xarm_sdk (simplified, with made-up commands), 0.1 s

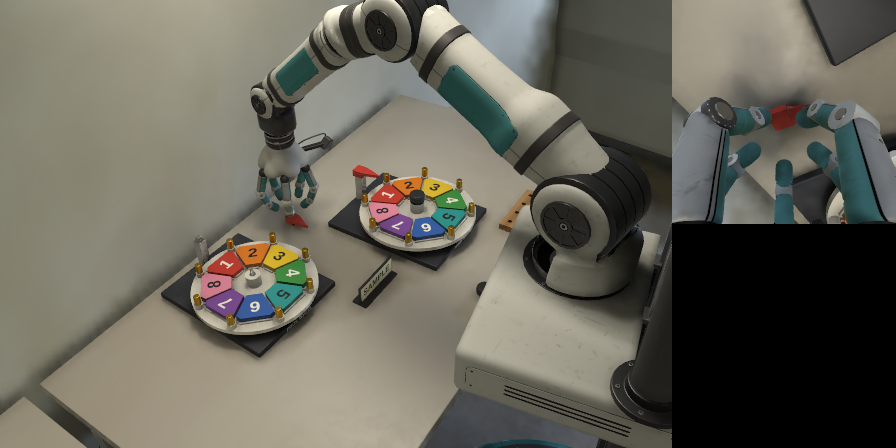R 673 -200 62, 0 0 -100, 8 100 0, 48, tips 0 -32 146, 30 -10 147, 19 26 147, -19 26 147, -31 -10 147. Base. Camera 13 726 912, 40 -67 -63, -89 -46 -7
arm.set_servo_cartesian([673.1, -199.6, 62.2, -179.8, -0.2, 175.4])
arm.set_gripper_position(258)
arm.move_thumb(0.0, -32.4, 146.5)
arm.move_index(30.2, -9.5, 146.5)
arm.move_middle(18.8, 25.8, 146.7)
arm.move_ring(-18.6, 25.8, 146.6)
arm.move_little(-30.7, -9.7, 147.0)
base.move(0.0, 0.0, 0.0)

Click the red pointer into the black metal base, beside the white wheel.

arm.set_servo_cartesian([672.8, -200.6, 54.3, -179.8, -0.2, 175.4])
arm.move_thumb(0.0, -32.4, 146.9)
arm.move_index(30.3, -9.5, 146.9)
arm.move_middle(18.2, 25.4, 146.7)
arm.move_ring(-18.6, 26.4, 146.6)
arm.move_little(-30.8, -9.6, 147.0)
base.move(0.1, 0.0, 0.0)
